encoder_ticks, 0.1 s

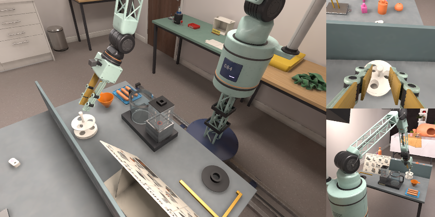R joints 19 57 108 -19 -23 8, 930 -271 178, 61 -8 -79, -13 -99 0, 40. Torso joints 344. Camera 1118 428 767, -53 -52 -68, -75 66 7
2268,2697,3274,1836,1785,2136,40,344

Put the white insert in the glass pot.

2267,2706,3264,1836,1787,2136,40,344
